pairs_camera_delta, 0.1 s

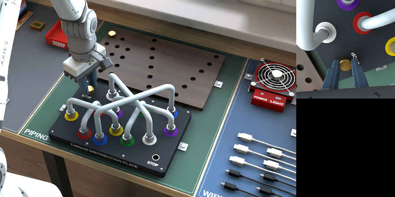R -161 -31 1254, 1 67 74, -64 57 -51, 21. Camera 939, -1 -67 -74

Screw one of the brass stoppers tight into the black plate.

position x=+0 y=-1 z=-1 rotation rx=+0.2 ry=+18.4 rz=+20.4 grip=-21
